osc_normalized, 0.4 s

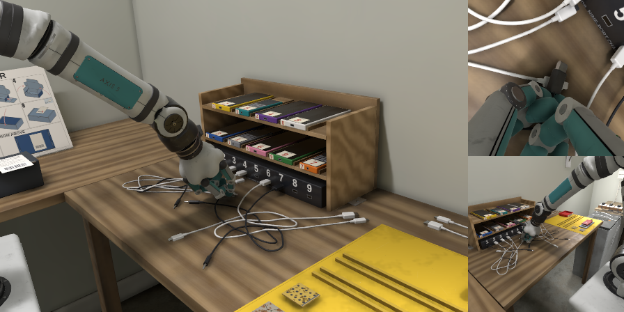R 600 93 17, 51 14 -85, 10 -99 -11, 4, tips 0 -5 143, -21 7 91, 7 10 147, 13 2 116, 9 -9 116. Base. Camera 159 -779 459, 45 82 -34, 86 -50 -7

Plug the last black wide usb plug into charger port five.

[0.003, 0.002, -0.028, 0.000, 0.000, 0.000, 1.00, 0.000, 0.000, 0.000, 0.000, 0.000, 0.000, 0.000, 0.000, 0.000, 0.000, 0.000, 0.000, 0.000, 0.000, 0.000, 0.000, 0.000, 0.000]
